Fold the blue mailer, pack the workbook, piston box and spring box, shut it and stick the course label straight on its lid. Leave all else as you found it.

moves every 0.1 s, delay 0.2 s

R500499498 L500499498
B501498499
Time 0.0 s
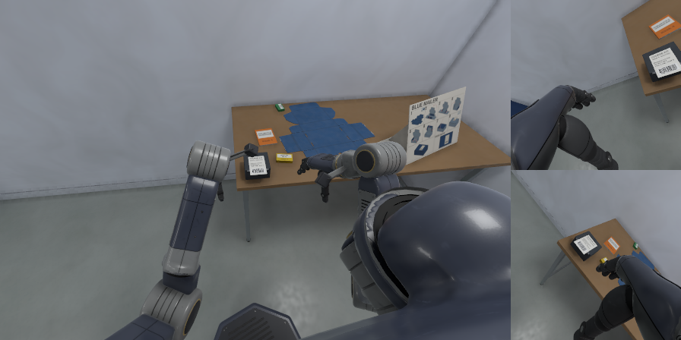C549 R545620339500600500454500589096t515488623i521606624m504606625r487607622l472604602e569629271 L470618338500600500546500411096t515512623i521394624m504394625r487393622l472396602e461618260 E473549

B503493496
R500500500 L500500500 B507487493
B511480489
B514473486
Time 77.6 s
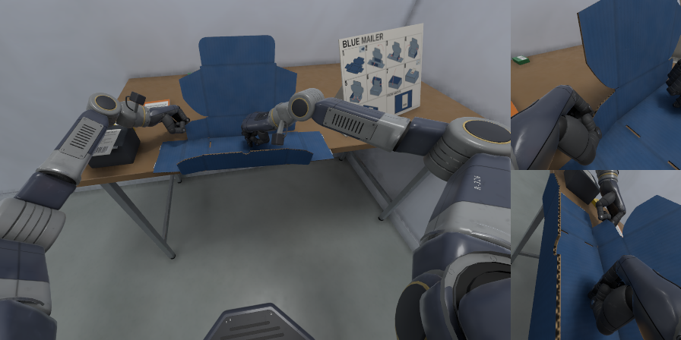C548 R498605374488597521409481536000t521544581i517548624m506544574r490540566l478539560e592557313 L448601381562578498478514403000t521456581i517449625m506457575r490460566l478461560e396582283 E492548

L519499482508485503500
L522498486510486502500
L524497489511488502500i501504499
L524494496512493506500i500503499
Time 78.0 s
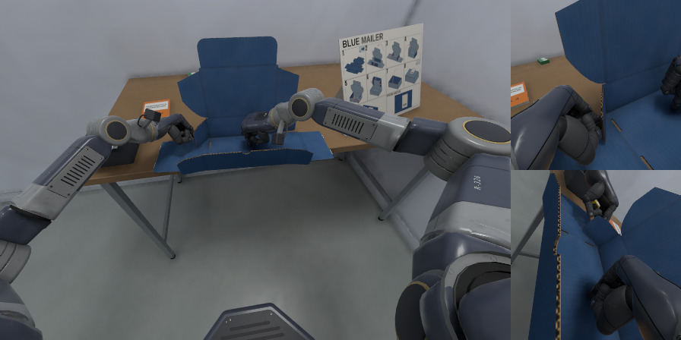C548 R498605374488597521409481536000t521544581i517548624m506544574r490540566l478539560e592557313 L456600374556580524502527404000t521456581i517453624m506457575r490460566l478461560e388585272 E492548

L524493504512498510500i501504499
L522494508512501513500i500501500e510498516
L519495509511502514500i500499500e511498516
L514498509510502515500e511500514
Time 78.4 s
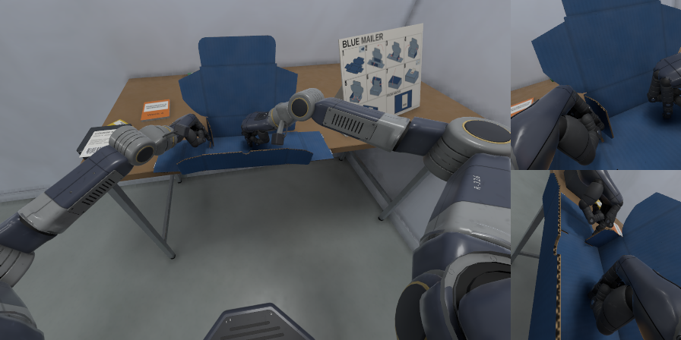C548 R498605374488597521409481536000t521544581i517548624m506544574r490540566l478539560e592557313 L466597376542582540498545411000t521456581i518456623m506457575r490460566l478461560e391585275 E492548

L510501509509501516500i499498501e510499513
L508501509509500516500i499499501
L507501508509500516500
L507502508508501516500i499497501
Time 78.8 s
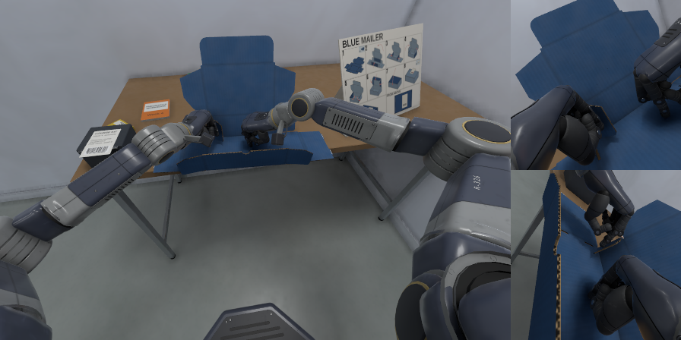C548 R498605374488597521409481536000t521544581i517548624m506544574r490540566l478539560e592557313 L470597379525583550486554417000t521456581i518455624m506457575r490460566l478461560e395585281 E492548

L507503508508501515500
L505502506506500510500
L502501502502500504500i499496501
hold
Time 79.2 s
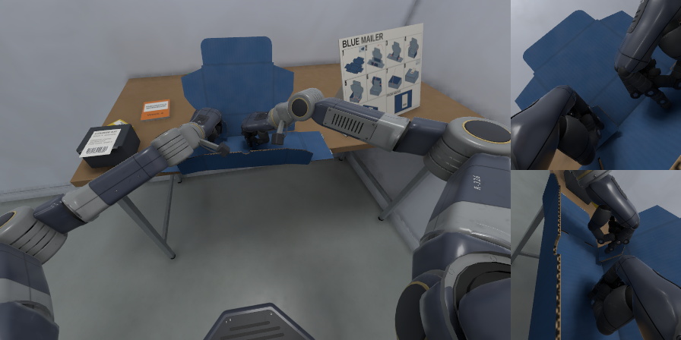C548 R498605374488597521409481536000t521544581i517548624m506544574r490540566l478539560e592557313 L472598383507580559473559424000t521456581i517454624m506457575r490460566l478461560e399585285 E492548

Li499496501
hold
Li499495501
hold
Li499495502
Li499494502
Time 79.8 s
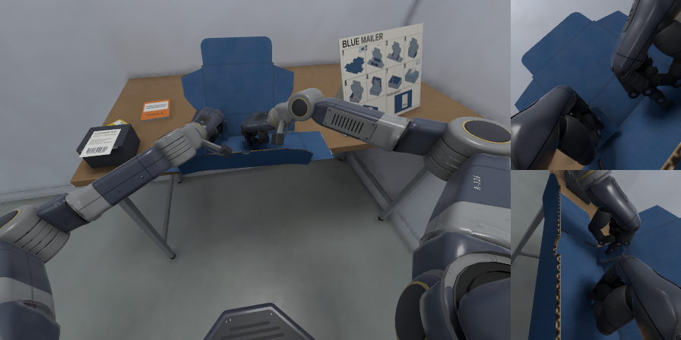C548 R498605374488597521409481536000t521544581i517548624m506544574r490540566l478539560e592557313 L472598382507580559473558424000t521456581i517453624m506457575r490460566l478461560e399585285 E492548

hold
Li499497501
hold
Li500499500
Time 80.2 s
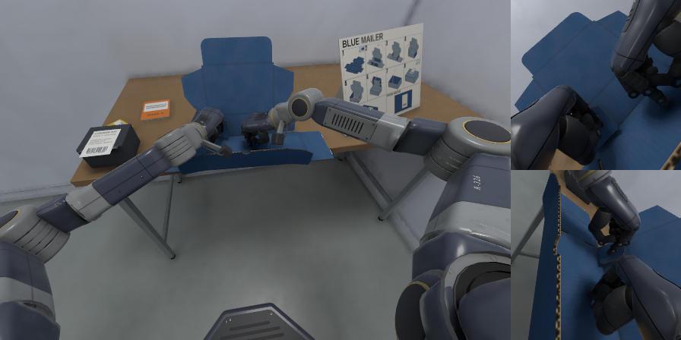C548 R498605374488597521409481536000t521544581i517548624m506544574r490540566l478539560e592557313 L472598382507580559473558424000t521456581i517449625m506457575r490460566l478461560e399585285 E492548

Li499500500
Li500499500
Li500503499
Li500502499
Li500499500
hold
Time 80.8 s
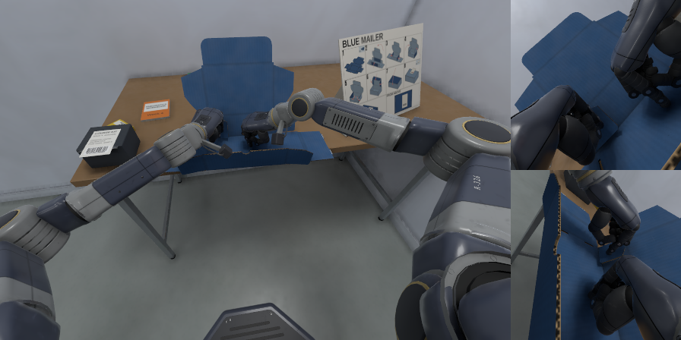C548 R498605374488597521409481536000t521544581i517548624m506544574r490540566l478539560e592557313 L472598383507580559473558424000t521456581i517454624m506457575r490460566l478461560e399585285 E492548

Li499497501
hold
Li499496501
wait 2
Li499495501
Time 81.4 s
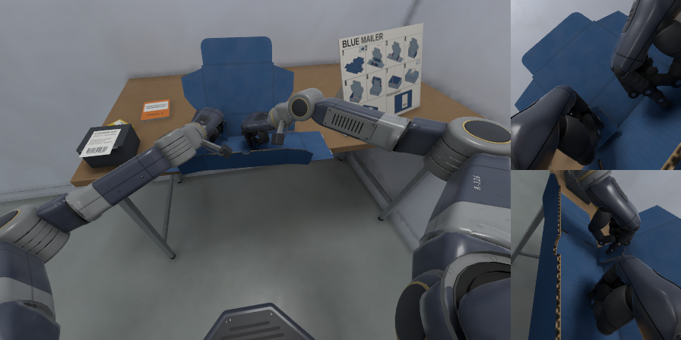C548 R498605374488597521409481536000t521544581i517548624m506544574r490540566l478539560e592557313 L472598382507580559473558424000t521456581i517454624m506457575r490460566l478461560e399585285 E492548

hold
hold
hold
Li499494502
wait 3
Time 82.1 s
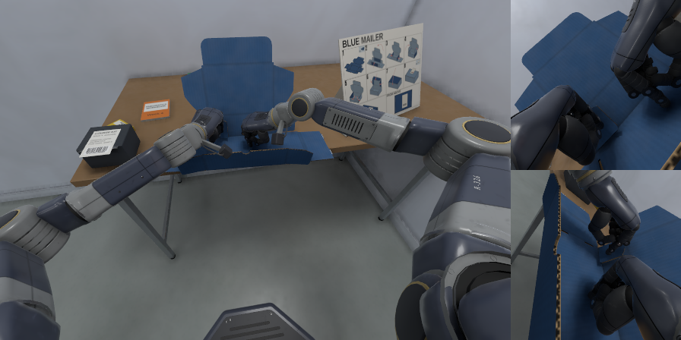C548 R498605374488597521409481536000t521544581i517548624m506544574r490540566l478539560e592557313 L472598382507580559473558424000t521456581i517449625m506457575r490460566l478461560e399585285 E492548

Li500499500
hold
hold
Li500504499
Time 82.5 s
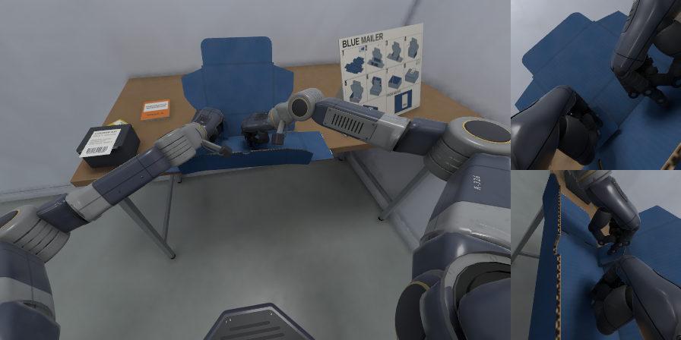C548 R498605374488597521409481536000t521544581i517548624m506544574r490540566l478539560e592557313 L472598382507580559473558424000t521456581i517449625m506457575r490460566l478461560e399585285 E492548

L498500500499500497500i500501500
L495500497495500491500i500501500
L492500494492499486500e490499491
L490499492492499484500i500501500e489499489
